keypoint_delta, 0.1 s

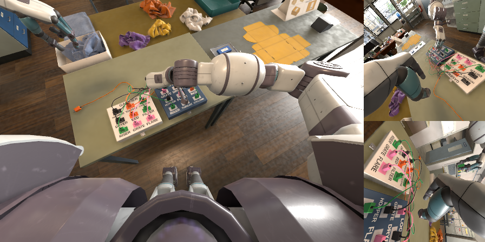R -116 512 413, -7 79 61, -100 -5 -5, 19, tips 22 31 153, 22 86 155, 8 54 93. L -462 343 462, -1 100 0, -96 -1 -26, 19, tips 21 -31 153, 22 -86 155, 9 -55 93. Base. Head 0 69. Camera 696, 0 93 36, 100 0 0

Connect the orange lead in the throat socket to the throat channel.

R467492531520514476511514486t500500500i500500500m500500500 L500501500496499498505499501t500501501i500500500m500500500 B500500500
